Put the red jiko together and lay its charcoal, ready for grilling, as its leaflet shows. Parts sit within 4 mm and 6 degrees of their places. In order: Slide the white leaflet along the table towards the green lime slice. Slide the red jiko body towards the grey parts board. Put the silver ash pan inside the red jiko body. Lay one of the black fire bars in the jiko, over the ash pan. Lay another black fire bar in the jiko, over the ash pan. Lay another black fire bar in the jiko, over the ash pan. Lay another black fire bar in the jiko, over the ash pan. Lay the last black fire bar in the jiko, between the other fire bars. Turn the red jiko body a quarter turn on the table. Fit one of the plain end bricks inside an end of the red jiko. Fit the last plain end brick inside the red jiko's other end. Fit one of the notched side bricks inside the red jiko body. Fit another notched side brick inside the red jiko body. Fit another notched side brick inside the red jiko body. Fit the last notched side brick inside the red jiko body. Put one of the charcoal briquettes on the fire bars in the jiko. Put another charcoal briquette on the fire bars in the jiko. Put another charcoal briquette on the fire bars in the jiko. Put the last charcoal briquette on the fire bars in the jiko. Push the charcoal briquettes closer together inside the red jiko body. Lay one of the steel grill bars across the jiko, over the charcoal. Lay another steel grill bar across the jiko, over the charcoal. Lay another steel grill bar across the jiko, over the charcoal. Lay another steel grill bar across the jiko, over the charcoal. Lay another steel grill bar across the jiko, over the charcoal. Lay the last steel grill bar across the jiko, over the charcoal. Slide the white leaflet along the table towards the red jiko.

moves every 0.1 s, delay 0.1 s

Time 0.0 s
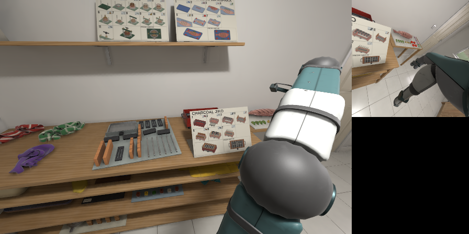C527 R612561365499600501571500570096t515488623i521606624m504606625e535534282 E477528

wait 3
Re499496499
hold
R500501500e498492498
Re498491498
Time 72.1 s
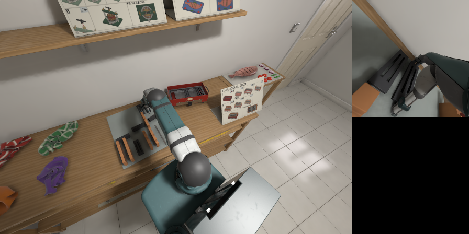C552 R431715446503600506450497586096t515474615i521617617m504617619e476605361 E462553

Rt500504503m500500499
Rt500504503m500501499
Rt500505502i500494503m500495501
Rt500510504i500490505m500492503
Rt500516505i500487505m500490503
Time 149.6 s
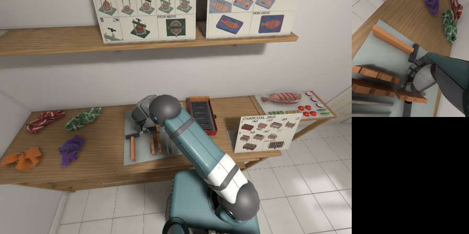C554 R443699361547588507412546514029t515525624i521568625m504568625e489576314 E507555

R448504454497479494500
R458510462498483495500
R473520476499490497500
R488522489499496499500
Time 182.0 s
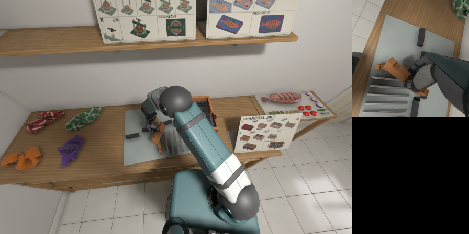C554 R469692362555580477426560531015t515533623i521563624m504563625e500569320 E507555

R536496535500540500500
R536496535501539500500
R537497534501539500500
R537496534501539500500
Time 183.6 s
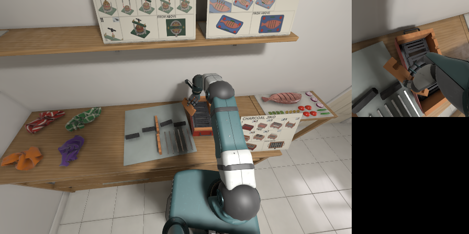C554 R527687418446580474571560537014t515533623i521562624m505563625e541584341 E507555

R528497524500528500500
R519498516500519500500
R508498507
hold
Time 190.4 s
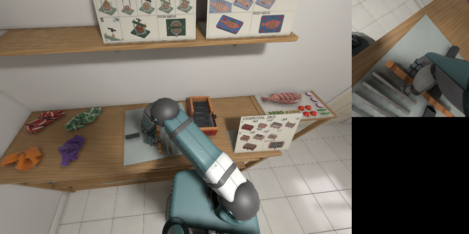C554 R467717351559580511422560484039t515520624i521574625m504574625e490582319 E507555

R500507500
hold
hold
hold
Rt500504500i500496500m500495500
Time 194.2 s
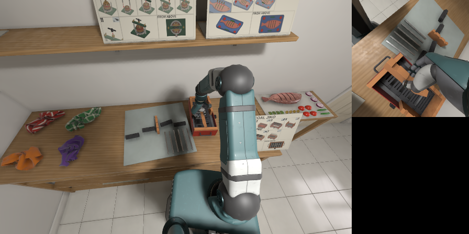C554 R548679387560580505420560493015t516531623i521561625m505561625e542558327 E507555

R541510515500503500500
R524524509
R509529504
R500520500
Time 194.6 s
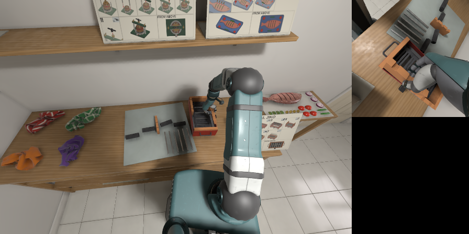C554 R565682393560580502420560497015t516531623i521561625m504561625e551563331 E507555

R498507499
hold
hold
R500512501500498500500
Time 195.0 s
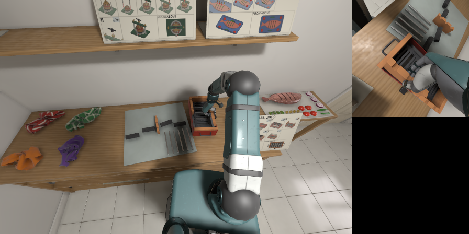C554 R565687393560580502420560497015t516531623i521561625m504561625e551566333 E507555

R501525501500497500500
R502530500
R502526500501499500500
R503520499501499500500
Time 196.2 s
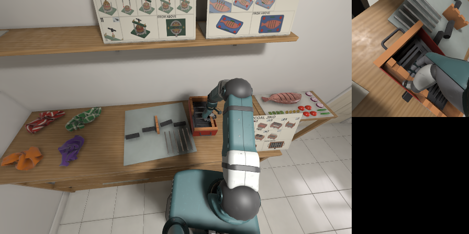C554 R568704394560580505420560494015t516531623i520561625m504561624e553578339 E507555

R504500500500501500500t500506499i500495499m500497499
R507499500t501500500i500499500m500499500
R510498501500502500500t500498500i500502500m500502500
R510498501500502500500t500497500i500504500m500504500
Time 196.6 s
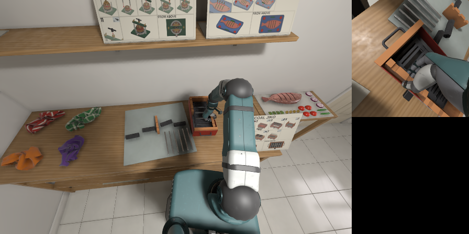C554 R569704394560580504420560495018t516529624i521562625m504562625e554578339 E507555

R507499500t500492500i500511500m500509500
Rt500491500i500512500m500512500
Rt499494500i500510500
R500500500i500503500m500504500
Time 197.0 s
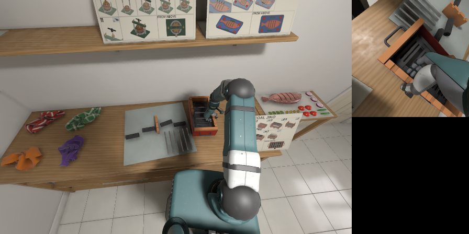C554 R571704394560580503420560496037t516520624i521573625m504572625e555578338 E507555

R500498500i500499500
R500486500
R498472500
R489461497500498500500
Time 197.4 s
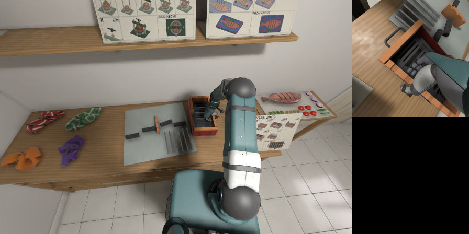C554 R571700394560580503420560496040t515519624i521574625m504575625e555577338 E507555

R476461495501496500500
R458479491502493500500
R444500489502490500500
R438511487502489500500
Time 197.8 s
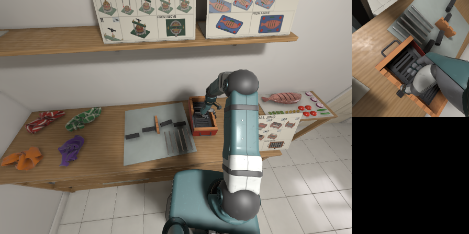C554 R559689392560580509421560492040t515519624i521573625m504575625e549565333 E507555

R437513487502488500500
R437513486502488500500
R437513486502488501500
R437513487503488501500
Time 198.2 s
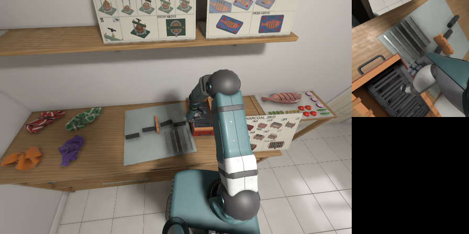C554 R533694387557579522423561480040t515519624i521573625m504575625e535564331 E507555

R437513487503488501500
R437514486503488501500
R438516486503489501500
R440520485503490502500
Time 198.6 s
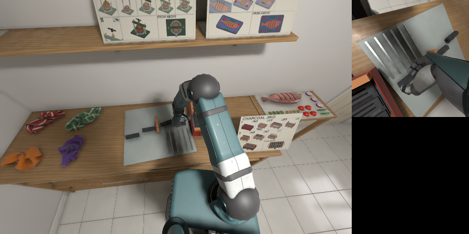C554 R507699382551579534426561470040t515519624i521573625m504575625e520567329 E507555

R441522484504491502500
R442523483504491503500
R445522483504492503500
R454519486504494503500
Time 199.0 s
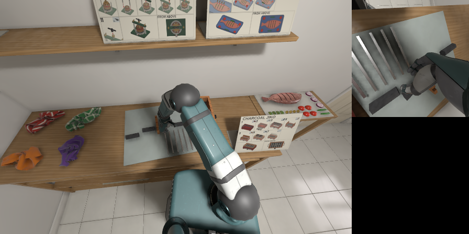C554 R483708376544579544429560463040t515519624i521573625m504575625e506574326 E507555

R465514489503495503500
R480508494
R492503497
hold
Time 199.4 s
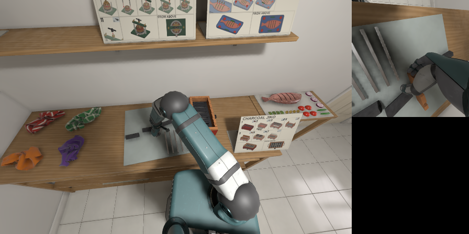C554 R471713372539578548429559461040t515519624i521573625m504575625e497579324 E507555

hold
R500510500i500501500m500501500
R500520500t501504500i500498500m500499500
R500523500t500501500i500499500
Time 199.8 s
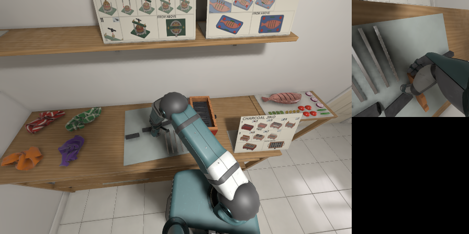C554 R471716373539578549429559461040t515519624i521574625m504575625e497581324 E507555

R500519500t500505500i500497500
R500512500t500499500i500501500m500501500
R500507501t500504500i500498500m500499500
R497503511500501500500t500498500i501501500
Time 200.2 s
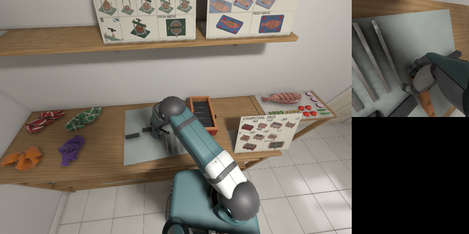C554 R471723372539578549429559461036t515522624i521572625m504574625e495587326 E507555

R496500520
R496496518500501500500
R498491509m499500501
R500477501
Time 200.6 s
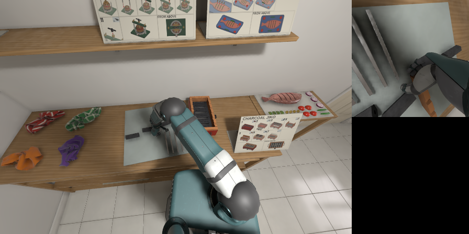C554 R469722378540578548429559462037t515521624i522573625m505573625e496590327 E507555

R500463499500501500500
R494453509498506500500m500499500
R487453522496512500500
R479468537495518500500
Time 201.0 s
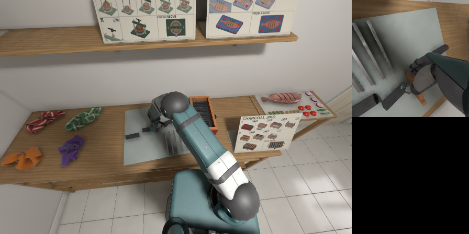C554 R468707381542579545427559465037t515521624i522573625m504573626e498581325 E507555

R475486545494521499500
R478504540494519499500
R486517527497513500500
R494520513499507500500
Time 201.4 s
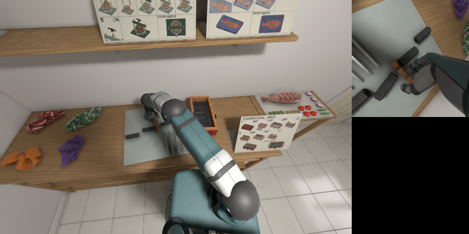C554 R459703395552581525420557481037t515521624i522573625m504573626e497594328 E507555

R498511505
hold
hold
R500501500
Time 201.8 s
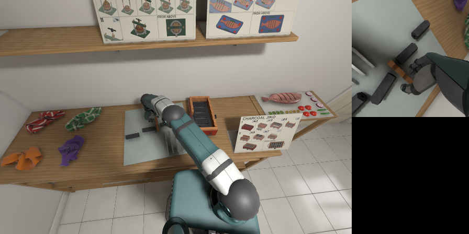C554 R458707398553581523420557483037t515521624i522573625m504573626e497605330 E507555

hold
hold
R500509502500499500500
R499517504500498500500
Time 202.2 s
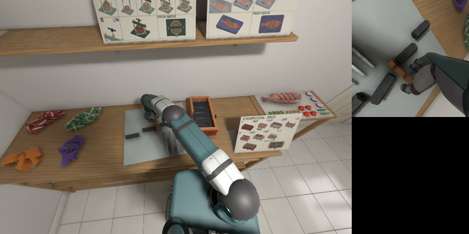C554 R458707398553581523420557483037t515521624i522573625m504573626e497605330 E507555

R500524504
R500523503
R500519500
R500513500
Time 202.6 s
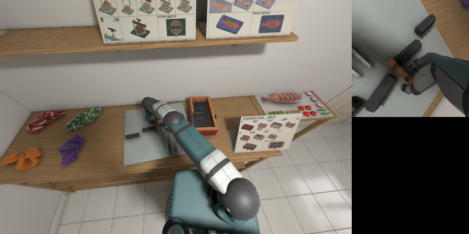C554 R458717399553581524420557482037t515521624i522573625m504573626e497615330 E507555

R500507500
hold
R500500500
hold
Rt500504501i500496501m500494500
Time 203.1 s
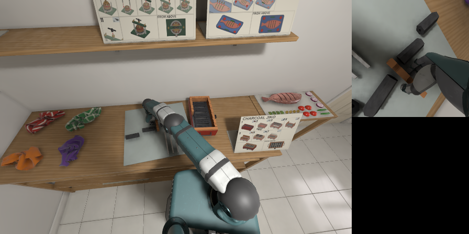C554 R458719399553581524420557482037t515521624i522573625m504573626e497619330 E507555

hold
Rt500504500i500495500m500494500
Rt500506500i500493500m500494500
Rt500506500i500493500m500494500
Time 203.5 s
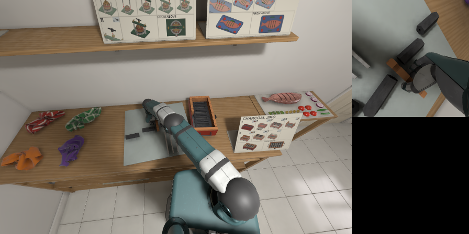C554 R458719399553581524420557482027t515525625i522568626m504566626e497619330 E507555

Rt500505500i500494500m500499500
Rt500504499i499497499m500498499
Rt501510497i499494497m500496498
Rt501516495i499490496m500494498
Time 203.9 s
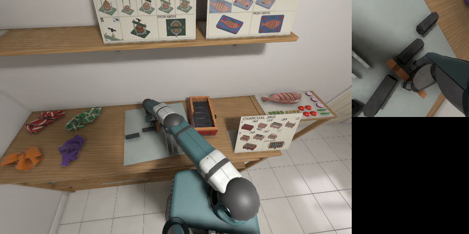C554 R458719399553581524420557482022t515527625i521565626m504564626e497619330 E507555

hold
Rt501515495i500489497m501493497
Rt501513496
Rt501512497
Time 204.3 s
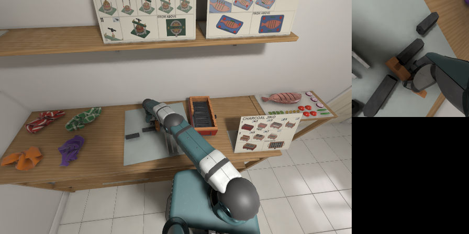C554 R458719399553581524420557482016t516532623i521563625m504562625e497619330 E507555

R500497500m500494498
R501484500
R504470501500504500500
R514466501499517501500i499489497m500493498
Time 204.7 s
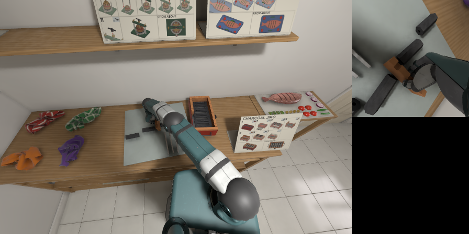C554 R458716399553581524420557482015t516532624i522562625m504562625e497617330 E507555

R526473501497530501500
R534480501496538501500
R537484502496541501500
R538485501496542501500
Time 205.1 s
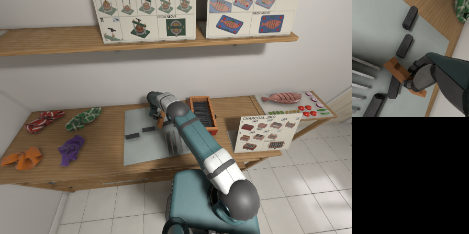C554 R469706398556583497419556516014t516532624i521562625m504561626e501602333 E507555

R538486501496542501500
R537486501497541500500
R537487501497541500500
R538486501497541500500
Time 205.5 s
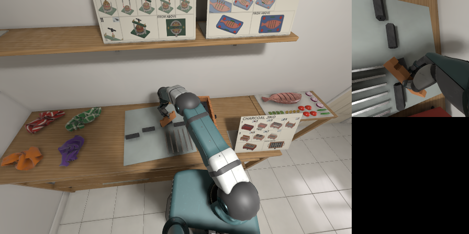C554 R484700397543582463440557556014t516532624i521562625m504561626e510593336 E507555

R539487500497541500500
R539487499497541500500
R539487499497542500500
R539486499497541499500
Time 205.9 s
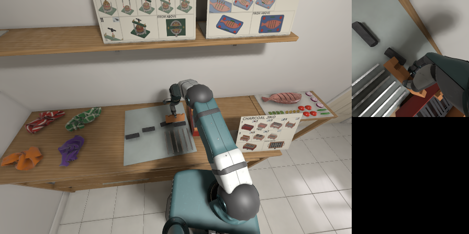C554 R499695396514580442481559578014t516532624i521562625m504561626e520584337 E507555

R539486498497541499500
R539487497498541499500t500513496
R539487496498541499500
R539487496498541498500
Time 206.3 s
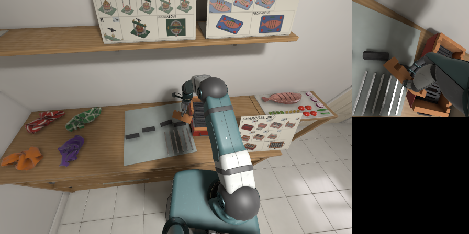C554 R513690395480579442528562574014t515532624i521562625m504561626e530575336 E507555

R539486495497541498500
R538486495497541498500
R537486495497541498500
R537487494497541498500
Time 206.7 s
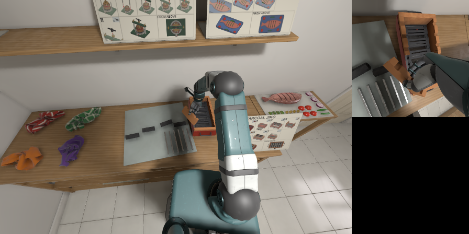C554 R528685394452578460565563543014t515532624i521562625m504561626e540568334 E507555

R534490494497538498500
R525503496498528498500
R514515498499517499500
R505515499
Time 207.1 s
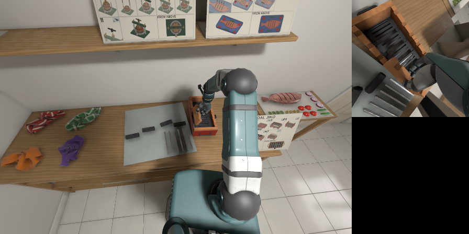C554 R540684393440579484579561507014t515532624i521562625m504561626e547563332 E507555

hold
R500500499500500500500
R500499499
hold
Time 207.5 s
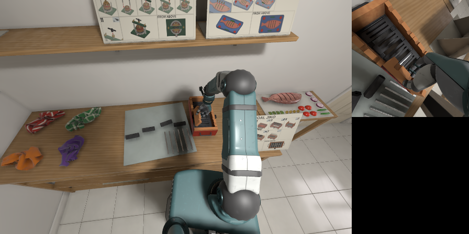C554 R541687393440579486579561503014t515532624i521562625m504561626e548565333 E507555

R500501500
R499512499499498500500
R499524499498497500500
R499530500
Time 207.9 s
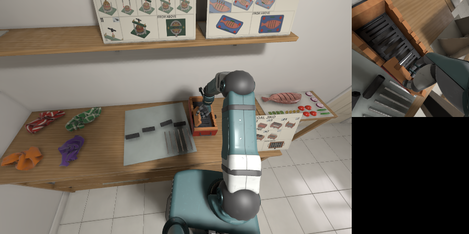C554 R540690393440578484579561504014t515532624i521562625m504561626e547567334 E507555

R500527501500499500500
R497520499
R494514498
R494512499
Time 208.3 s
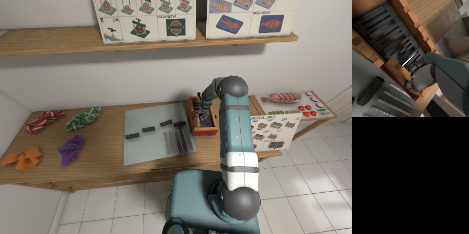C554 R539700393440578482579561505014t515532624i521562625m504561626e547575338 E507555

R497512500
R499508500
R500502500
hold
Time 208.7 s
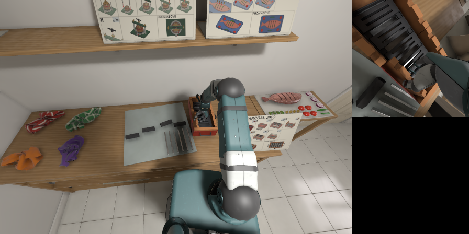C554 R538704393440578482579561505014t515532624i521561625m504561626e546578339 E507555

hold
R496500500500499500500t500506498i500495498m500497498
R492499500500498500500t501500500i500500501m500499500
R489498500500498500500t500498500i500502500m500502500
